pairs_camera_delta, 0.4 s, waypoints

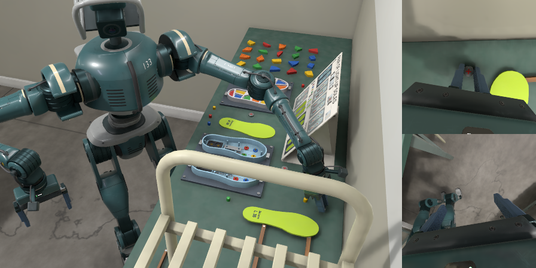R -449 232 1098, 2 75 66, -86 35 -37, 110. L 404 236 1238, 34 83 44, -54 55 -63, 23. Base. Camera 1850, -2 -76 -65

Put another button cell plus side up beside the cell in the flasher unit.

R: position x=+0 y=+0 z=+0 | L: position x=-63 y=-48 z=-2 rotation rx=-0.1 ry=-4.4 rz=-3.9 grip=-5 | base forward=+0 left=+0 turn_left=+0.0
